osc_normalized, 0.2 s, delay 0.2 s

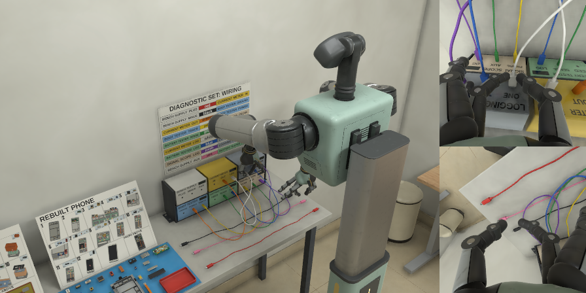R 319 -132 124, 16 -8 -98, 41 91 -1, 18, tips 0 -19 145, 23 102 129, 0 17 147, -23 102 129. L 580 -15 140, 21 -8 -98, 6 100 -7, 9, tips 0 15 144, 23 -78 145, 0 -12 147, -23 -78 145. Base. Camera -779 1056 1299, 72 -48 -50, -57 -82 -3

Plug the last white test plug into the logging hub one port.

[0.000, 0.000, 0.000, 0.000, 0.000, 0.000, 0.72, 0.000, 0.000, 0.000, 0.000, 0.000, 0.000, 0.000, 0.000, 0.000, 0.000, 0.000, 0.000, 0.011, -0.003, -0.001, 0.000, 0.003, -0.009, 1.00, 0.000, 0.000, 0.000, 0.000, 0.000, 0.000, 0.000, 0.000, 0.000, 0.000, 0.000, 0.000, 0.000, 0.000, 0.000]
